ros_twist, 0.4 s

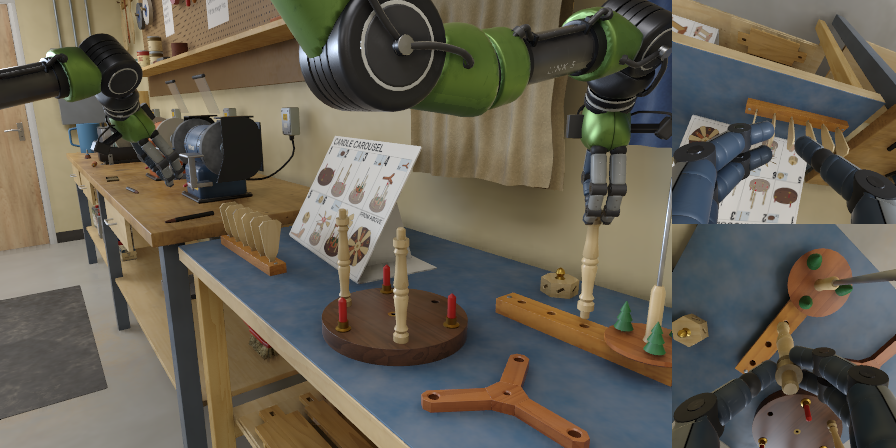R 655 -366 199, 0 0 -100, -85 -53 0, 11, tips 0 -13 144, 12 13 146, -12 16 146. L 359 308 232, 50 3 -87, -1 100 3, 17, tips 0 18 146, 12 -17 146, -12 -17 146. Base. Camera -72 -590 361, 68 69 -24, 71 -70 -3

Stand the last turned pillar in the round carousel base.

right_twist: {linear: {x: -0.036, y: 0.134, z: 0.051}, angular: {x: -0.01, y: 0.06, z: -0.01}}
right_gripper: {position: 0.000}
right_thumb: {thumb_x: 0.000, thumb_y: 0.000, thumb_z: 0.000}
right_index: {index_x: 0.000, index_y: 0.000, index_z: 0.000}
right_middle: {middle_x: 0.000, middle_y: 0.000, middle_z: 0.000}
left_twist: {linear: {x: 0.000, y: 0.000, z: 0.000}, angular: {x: 0.00, y: 0.00, z: 0.00}}
left_gripper: {position: 0.018}
left_thumb: {thumb_x: 0.000, thumb_y: 0.000, thumb_z: 0.000}
left_index: {index_x: 0.000, index_y: 0.000, index_z: 0.000}
left_middle: {middle_x: 0.000, middle_y: 0.000, middle_z: 0.000}
cmd_vel: {linear: {x: 0.000, y: 0.000}, angular: {z: 0.000}}
